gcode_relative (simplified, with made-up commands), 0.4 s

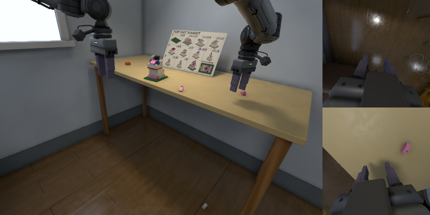R 241 -443 802, 0 -1 -100, 64 -77 0, 50. L 75 83 858, -1 0 -100, -50 -86 0, 46. Base. Camera -464 -213 1026, 88 13 -46, 17 -98 5

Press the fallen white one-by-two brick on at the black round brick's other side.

T1 G91 G1 X-109.5 Y54.4 Z5.2 A0.1 B0.0 C3.1 S49.6
